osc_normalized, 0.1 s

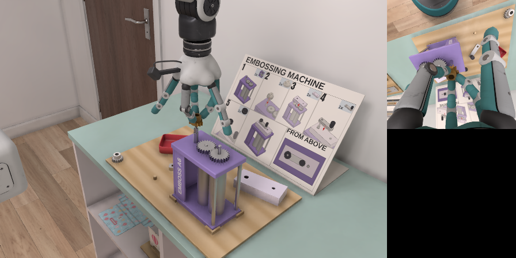R 574 -8 264, 0 0 -100, 96 28 0, 17, tips 0 -16 146, 95 -31 143, 10 13 146, -10 14 146, -94 -30 143. Base. Camera 74 -512 653, 60 61 -52, 72 -69 1

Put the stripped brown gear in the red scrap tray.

[0.004, 0.004, 0.009, 0.000, 0.000, 0.000, 0.98, 0.000, 0.000, 0.000, 0.000, 0.000, 0.000, 0.000, 0.000, 0.000, 0.000, 0.000, 0.000, 0.007, 0.002, 0.003, 0.000, 0.000, 0.000]
